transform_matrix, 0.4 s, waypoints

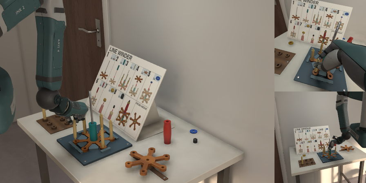R 345 326 867, -9 51 -86, 99 17 0, 1, tips 15 35 124, 16 58 126, 7 45 63. Camera 184 -971 1538, 28 87 -40, 95 -31 -3
matrix: -0.145 0.985 -0.089 0.345 0.844 0.170 0.508 0.326 0.516 -0.001 -0.857 0.867; gripper: 0.001; thumb: 0.015 0.035 0.124; index: 0.016 0.058 0.126; middle: 0.007 0.045 0.063

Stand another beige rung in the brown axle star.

matrix: -0.146 0.985 -0.091 0.347 0.843 0.172 0.509 0.327 0.517 -0.002 -0.856 0.866; gripper: 0.000; thumb: 0.016 0.045 0.121; index: 0.018 0.049 0.122
